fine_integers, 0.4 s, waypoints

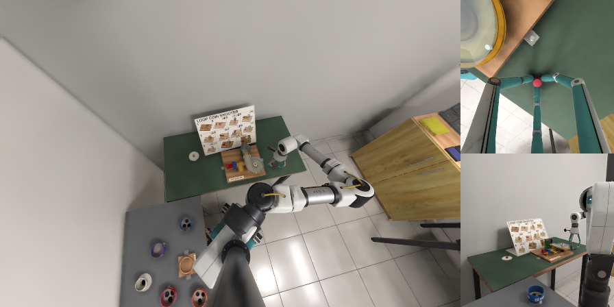R 92 -569 12, 0 0 -100, -38 -93 0, 20, tips 0 -16 199, 14 8 199, -14 8 199. Base. Head -48 64. Camera 48 -57 1048, 29 -32 -90, -74 -67 0
9161,-56898,1166,-30798,6076,-55,1960,0,-1622,19907,1407,823,19904,-1402,789,19914,0,0,0,-8385,11179

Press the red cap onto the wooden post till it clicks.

9163,-56902,1160,-30796,6074,-57,177,0,-922,19707,407,223,19604,-402,189,19614,-6,2,1,-8361,11175
